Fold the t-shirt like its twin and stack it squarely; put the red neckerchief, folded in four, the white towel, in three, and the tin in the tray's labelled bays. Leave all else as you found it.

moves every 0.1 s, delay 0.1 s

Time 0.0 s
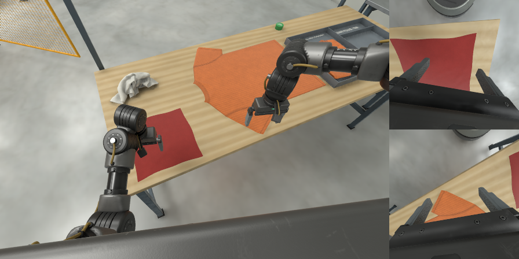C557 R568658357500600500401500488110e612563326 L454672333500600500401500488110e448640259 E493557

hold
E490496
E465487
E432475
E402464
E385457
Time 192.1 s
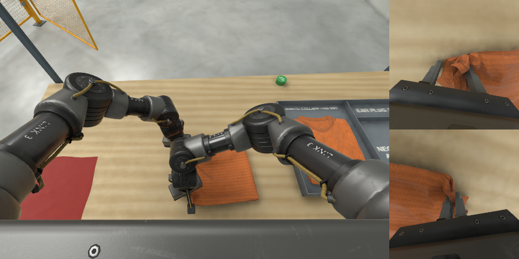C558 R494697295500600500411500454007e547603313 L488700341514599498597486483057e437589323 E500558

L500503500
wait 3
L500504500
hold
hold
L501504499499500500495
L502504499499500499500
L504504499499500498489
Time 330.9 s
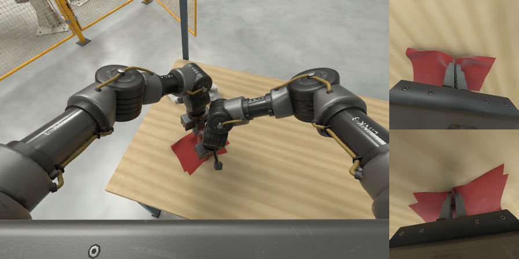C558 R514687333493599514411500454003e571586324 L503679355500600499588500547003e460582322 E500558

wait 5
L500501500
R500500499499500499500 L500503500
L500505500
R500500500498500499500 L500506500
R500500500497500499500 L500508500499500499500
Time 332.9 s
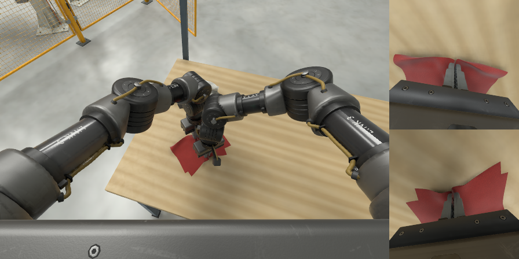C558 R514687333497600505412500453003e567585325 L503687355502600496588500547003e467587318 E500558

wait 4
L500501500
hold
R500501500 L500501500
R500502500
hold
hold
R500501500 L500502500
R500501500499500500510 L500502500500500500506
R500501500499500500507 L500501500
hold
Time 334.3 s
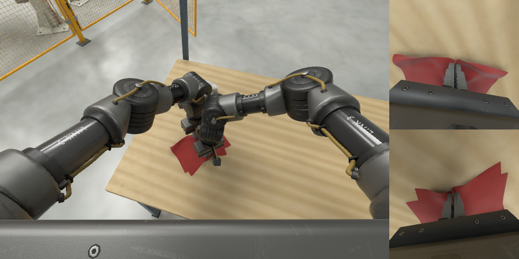C558 R514688333497600505412500453003e567585325 L503688355502600496588500547008e467588318 E500558

L500500500500500500497
hold
hold
hold
L500500500500500500504
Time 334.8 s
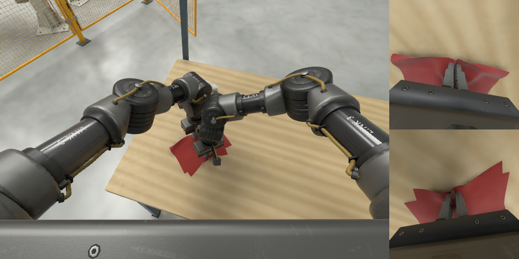C558 R514688333497600504412500453010e567585325 L503688355502600496588500547005e467588318 E500558

R500501500501500500507 L500500500500500500506
hold
L500501500
hold
R500502500500500500507 L500501500500500500504
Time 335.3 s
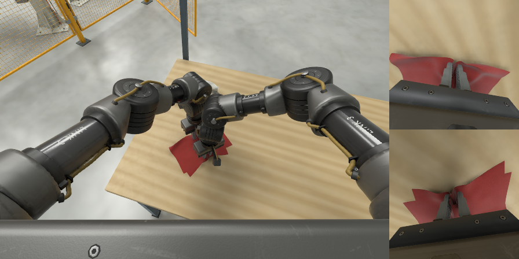C558 R514688333497600505412500453017e567585325 L503688355502600496588500547011e467588318 E500558

L500502500
hold
R500501500
R500501500499501500507 L499501500499500500504
R500502500
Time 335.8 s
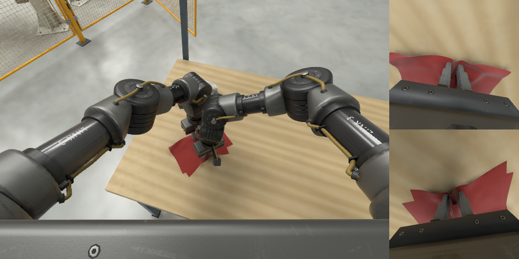C558 R514688333497600505412500453030e567585325 L503688355502600496588500547018e468588318 E500558

R500502500500500500500 L500502500
R500501500
hold
L500501500
R500502500
hold
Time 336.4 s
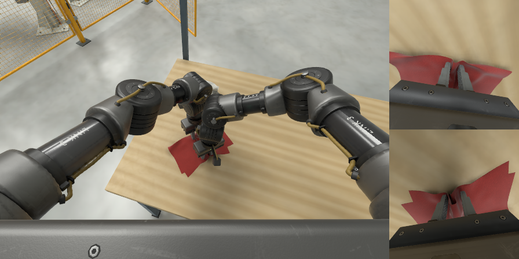C558 R514688333497600505412500453031e567585325 L503688355502600496588501547019e468588317 E500558

R500501500
L500502500
hold
hold
R500502500
L499501499
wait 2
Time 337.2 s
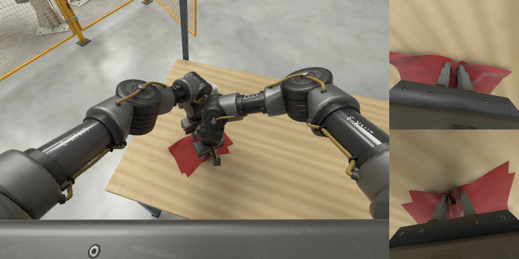C558 R514688333497600505412500453031e567585325 L503688355502600496588501547019e468588318 E500558

R500501500 L500502500
hold
L500501500
hold
R500502500
hold
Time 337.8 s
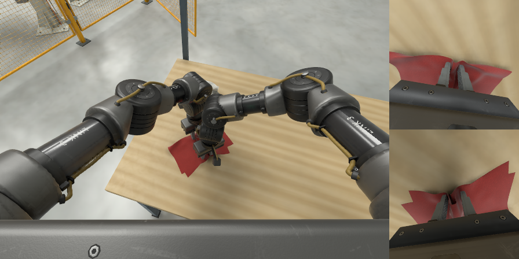C558 R514688333497600505412500453031e567586325 L503688355502600495588501547019e468588317 E500558

R500501500
hold
L500502500
hold
R500502500
L500501500
hold
R500501500
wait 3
R500502500
hold
hold
R500501500 L500502500
hold
hold
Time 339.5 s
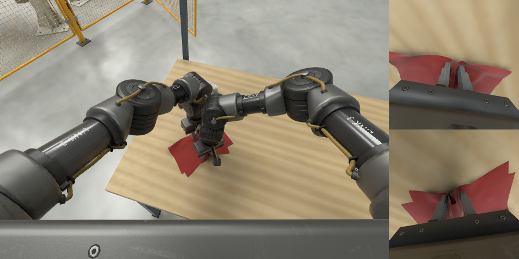C558 R514688333497600505412500453031e567586325 L503688355502600495588501547019e469588317 E500558

L499501499
R500502500
L500501500
hold
R500501500
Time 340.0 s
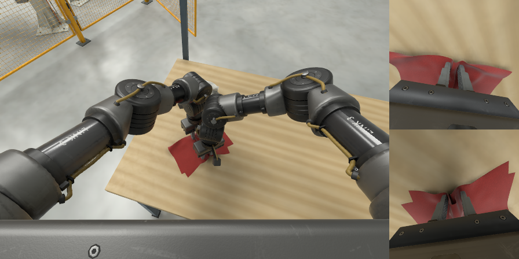C558 R514688333497600505412500453031e567586325 L503688355502600496588501547019e468588317 E500558

L500502500
hold
hold
R500502500 L500501500
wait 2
R500501500500500500506 L500500500500500500503
L499499500
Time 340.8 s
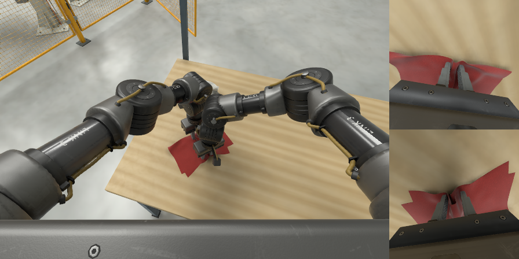C558 R514688333497600505412500453031e567586325 L503688355502600495588501547019e468588317 E500558

hold
L500500500
R500500500500500500507 L501501500500500499504
L500502499
R500501500 L499502500500500500500
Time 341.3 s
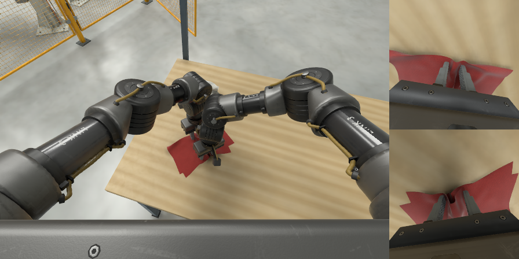C558 R514688332497600505412500453043e567586325 L503688355503600496588500547026e467588318 E500558

L500502500
R500501500500500500507 L500502499500500500503
hold
hold
R500502501
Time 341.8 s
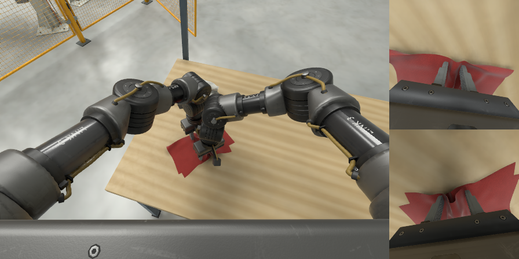C558 R514688332497600505412500453050e567586325 L503688355502600496588500547028e467588318 E500558

R500502501500500500506 L500501500500501500504
R500501500
hold
L500502500
R500502500500500500507 L500502500500500500504
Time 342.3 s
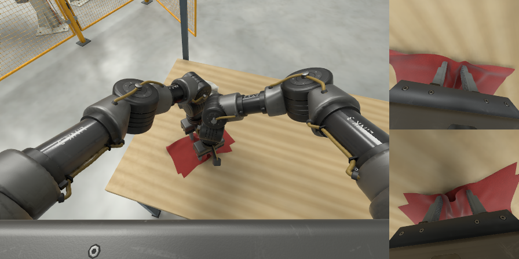C558 R514688332497600505412500453056e567586325 L503688355502600496589500546032e467588318 E500558

L500501500
R500501500
hold
R500501501500500500507 L500502500500500500504
hold
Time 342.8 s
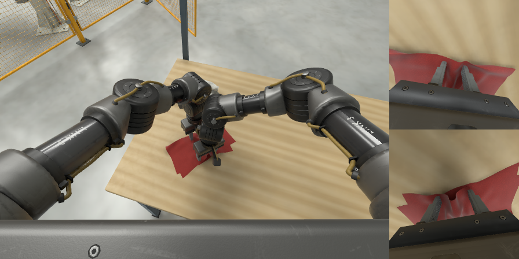C558 R514688332497600505412500453069e567586325 L503688355502600496589500546040e467588318 E500558

R500502500
L499501500
R500501500
L500502500
hold
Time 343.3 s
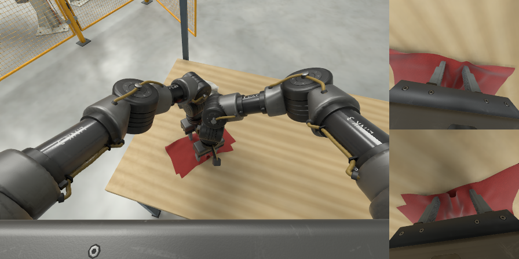C558 R514688332497600505412500453070e567586325 L503688355502600496589500546040e467588318 E500558

hold
L500501500
R500502501
hold
hold
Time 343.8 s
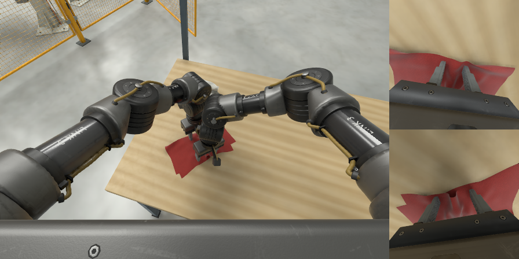C558 R514688333497600505412500453070e567586325 L503688355502600496589500546040e467588318 E500558

R500501500 L500502500
hold
hold
L500501500
hold
R500502500
hold
R500501500
hold
L500502500
hold
L500501499
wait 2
R500502500
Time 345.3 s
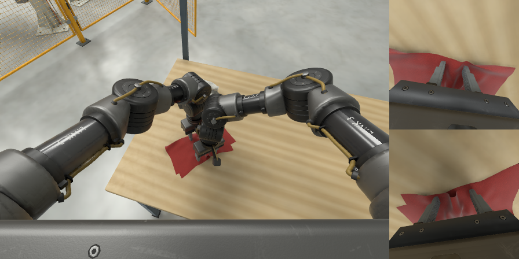C558 R514688332497600505412500453070e567586325 L503688355502600496589500546040e467588318 E500558

hold
R500501500
L500502500
hold
L500501500
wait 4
R500502500
hold
R500501500 L500502500
hold
hold
L500501500
hold
hold
R500502500
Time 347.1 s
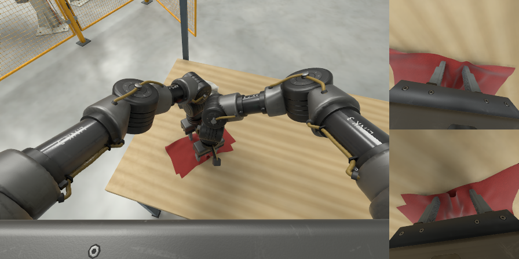C558 R514688332497600505412500453070e567586325 L503688355502600496589500546040e467588318 E500558

hold
R500501500
hold
hold
L500502500
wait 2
R500501501500500500508 L500502500500500500504
hold
R500502500
L500501500
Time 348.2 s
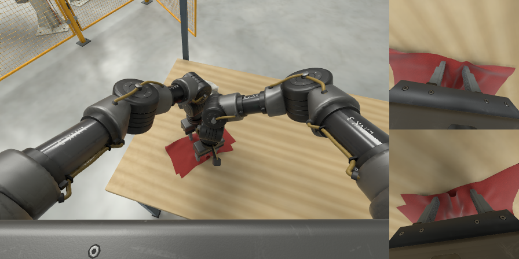C558 R514688333497600505412500453078e567586325 L503688355502600496589500546044e467588318 E500558

R500501500500500500508 L500501500499500500504
hold
R501501501500500500509 L500502500500500500504
hold
R500502500500500500508 L499501500500500500505
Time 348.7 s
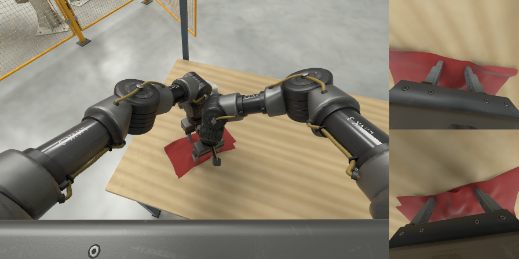C558 R514688333497600505412500453101e568586325 L503688355502600496589500546056e468588318 E500558

hold
R500501500500500500508 L500501500500499500504
hold
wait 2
R500500501 L500500500
R500498501 L500499500
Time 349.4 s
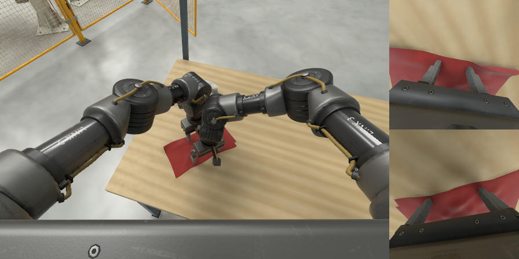C558 R514688332497600505412500453110e568586325 L503688355502600496588500547060e467588318 E500558

R500496500 L500496500
R500494500500500500490 L500494500
R500494500500499500491 L499493500
R499495500500499499475 L497495500500499500505
R498497501499498499500 L495497500
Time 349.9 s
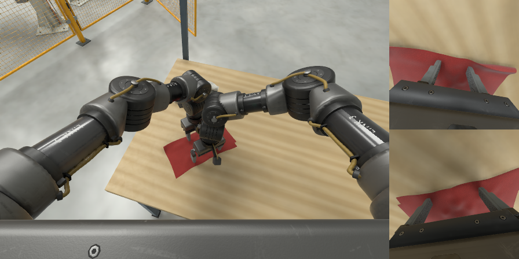C558 R514685332498600505412500453101e568584325 L502685355502600496588500548060e464586320 E500558

R497499501499498500473 L494499500500499500507
R498500501499498500500 L495500500500498500500
R499500501500498499488 L496500500
L497500499500499500500
R499500501500499500500
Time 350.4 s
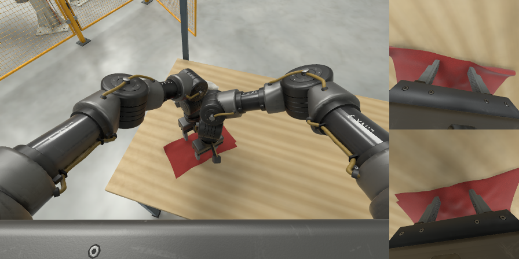C558 R513685333499600504414501450067e566584325 L500685355502600496587500550067e460586321 E500558

R499500500 L499500500
hold
hold
hold
R500501500
R500502500 L499501499
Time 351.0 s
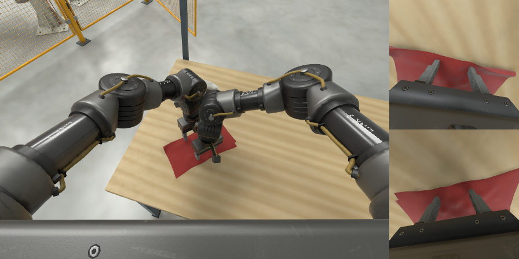C558 R513685333498600503414500449067e566584325 L500685355502600496587500550067e460586321 E500558

R500503500 L499503499501499501500
R500503500 L500504500
R500504500 L501504500
R500504499 L500504500
R500503499499501500500 L500503499
